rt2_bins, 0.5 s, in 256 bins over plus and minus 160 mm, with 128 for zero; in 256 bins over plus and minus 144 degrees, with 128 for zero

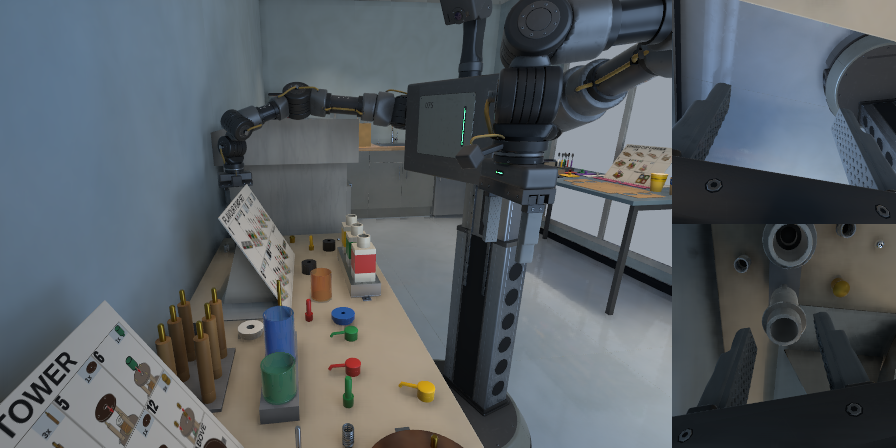R 630 -462 178, 0 0 -100, -100 5 0, 45. L 417 462 299, 0 0 -100, -33 -94 0, 78. Base. Camera 870 804 486, -42 -86 -29, -89 45 -1

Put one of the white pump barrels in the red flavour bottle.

0 128 128 121 128 128 128 151 128 128 128 128 128 128 75 128 128 128
